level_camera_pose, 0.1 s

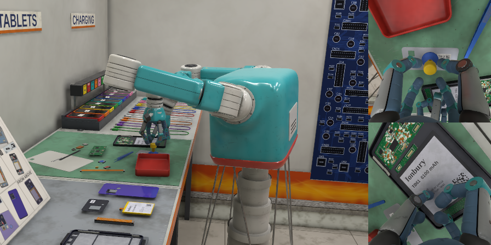R -111 483 1568, -37 93 1, 93 37 -4, 5, tips 0 1 123, 19 0 91, 0 19 91, -19 0 91. L -92 448 1456, 0 100 0, -84 0 -54, 37, tips 0 26 123, 25 0 123, 0 -25 123, -25 0 123. Base. Camera 1303, 1 25 97, 100 -4 0
R472621642463593501593537496005t500500500i500500500m500500500r500500500 L477612614500600500416500446037t500500500i500500500m500500500r500500500 B500500500

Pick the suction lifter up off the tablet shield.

R473625643465594502594535496008t500497502i500500501m500501500r500500501 L477615614500600500416500446027t500495500i494500500m500505501r506500500
